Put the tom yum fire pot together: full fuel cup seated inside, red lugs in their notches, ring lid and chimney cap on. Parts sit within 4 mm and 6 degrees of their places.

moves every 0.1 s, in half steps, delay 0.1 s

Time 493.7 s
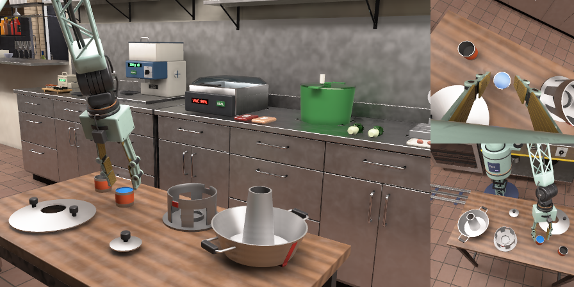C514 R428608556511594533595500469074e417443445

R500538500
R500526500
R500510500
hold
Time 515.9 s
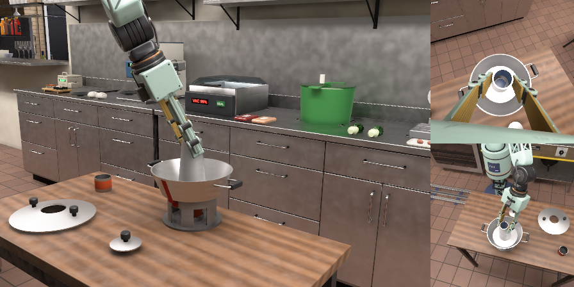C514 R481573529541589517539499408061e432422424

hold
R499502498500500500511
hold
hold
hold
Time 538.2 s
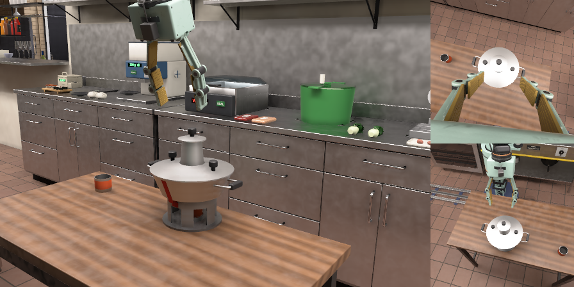C514 R476538509518594528584500446110e434398387

R498500490
hold
hold
hold
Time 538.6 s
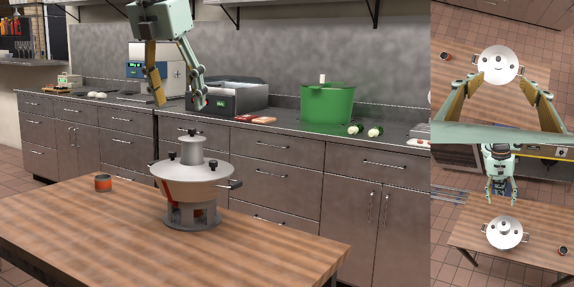C514 R475538507518595527584500446110e434398387

hold
hold
hold
hold
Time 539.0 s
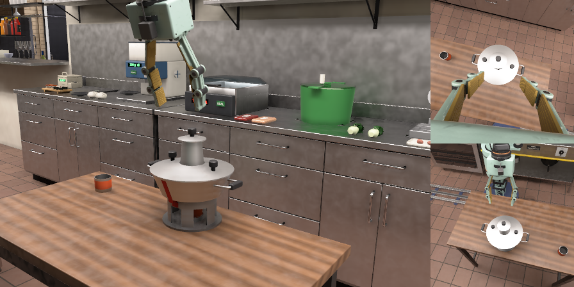C514 R475538507517595527584500446110e434398387

hold
hold
hold
hold
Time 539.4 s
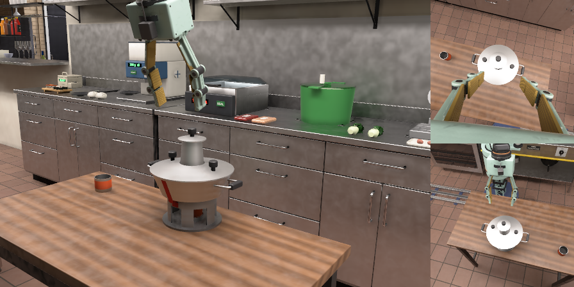C514 R475538507517595527584500446110e434398387

done
